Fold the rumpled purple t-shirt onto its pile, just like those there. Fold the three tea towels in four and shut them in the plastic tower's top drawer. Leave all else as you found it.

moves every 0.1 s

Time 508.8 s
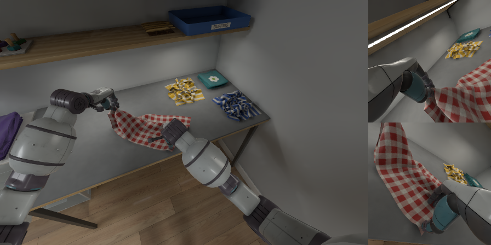C549 R483665370500600499484501599057t522519654i530596655m506597654e573647276 L408628400504596529486530406000t520453653i530435655m506438652e376623256 E494549

hold
hold
hold
Rm500501501
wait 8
Rm501501500
hold
hold
Rt500503499i500498500m500498500
Rt500506499i500495500m500496500
hold
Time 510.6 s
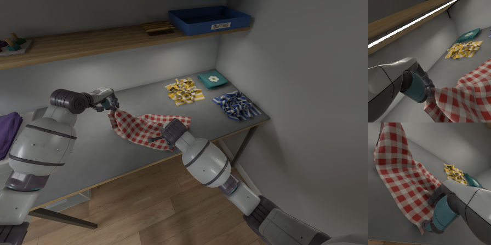C549 R483665370500600499484501599050t522523653i529594654m506595654e573647276 L408628400504596529486530406000t520453653i530436655m506438652e376623256 E494549

Ri500495500m500496500
Rt499503500i500495500m500496500
Rm500496500
Rt500503500i500495500m499496500
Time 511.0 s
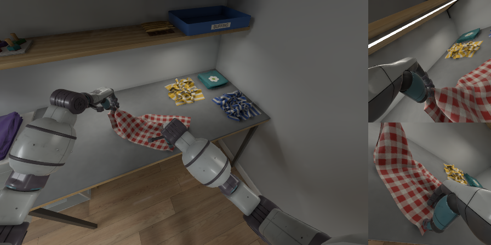C549 R483665370500600499484501599043t521527653i529590655m506590654e573647276 L408628400504596529486530406000t520453653i530436655m506438652e376623256 E494549

Ri500495500m499496500
Rt500503500i500495500m500496500
Ri500494500m500496501
Rt500503501i500494500m500496501
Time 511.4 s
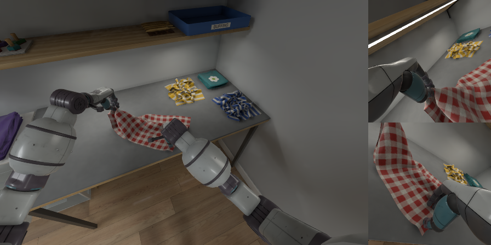C549 R483665370500600499484501599036t521529653i529586655m506585655e573647276 L408628400504596529486530406000t520453653i530436655m506438652e376623256 E494549

Rt500503501i500493500m500495500
Rt500504500i500493499m500494499
Rt500505500i500492500m500494500
Rt500505500m500495500
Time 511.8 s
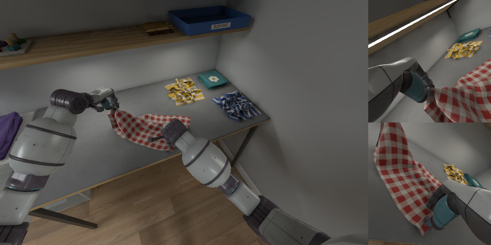C549 R483665370500600499484501599025t522534653i529580656m506579655e573647276 L408628400504596529486530406000t520453653i530436655m506438652e376623256 E494549

Rt500505500i500499500m500495500
R500503499t500505500m500494500
Rt500505500m500495500
Rt500505500m500495500
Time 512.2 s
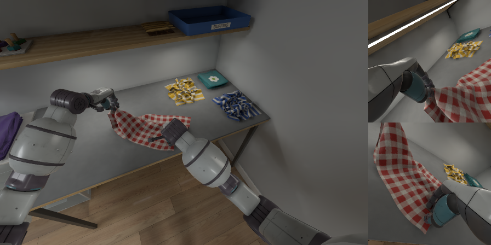C549 R483665370500600499484501599016t522540654i529580655m506572655e573647276 L408628400504596529486530406000t520453653i530436655m506438652e376623256 E494549

Rt500505500m500494500
Rt499505500m500494500
Rt499505500m500494500
Rt500505500m500494500
